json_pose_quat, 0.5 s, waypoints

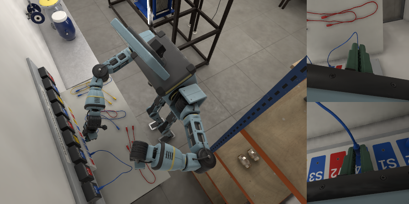R 651 43 939, 50 0 -86, 1 100 0, 12. L 427 382 1140, 7 -4 -100, 43 91 0, 3. Base. Camera 452 580 2128, -24 -41 -88, -86 51 -1
{"right": {"position": [0.651, 0.043, 0.939], "rotation": [0.260, 0.003, 0.966, 0.000], "gripper": 0.012}, "left": {"position": [0.427, 0.382, 1.140], "rotation": [0.036, 0.218, 0.975, -0.010], "gripper": 0.003}, "base": [0.000, 0.000, 0.000]}

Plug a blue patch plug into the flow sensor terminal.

{"right": {"position": [0.672, 0.043, 0.939], "rotation": [0.264, 0.003, 0.964, 0.000], "gripper": 0.000}, "left": {"position": [0.428, 0.382, 1.140], "rotation": [0.036, 0.218, 0.975, -0.011], "gripper": 0.006}}
